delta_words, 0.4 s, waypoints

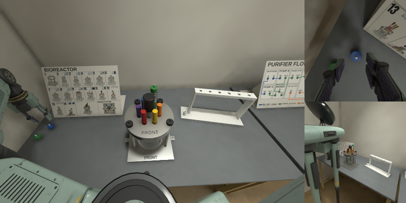R -585 486 365, 0 100 0, 81 0 59, 44. Base. Head -21 45. Camera 1351, 0 70 71, 100 0 0

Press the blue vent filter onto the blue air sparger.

R right 1 down 13 away 1 tipaway 0 B500500500 E500500
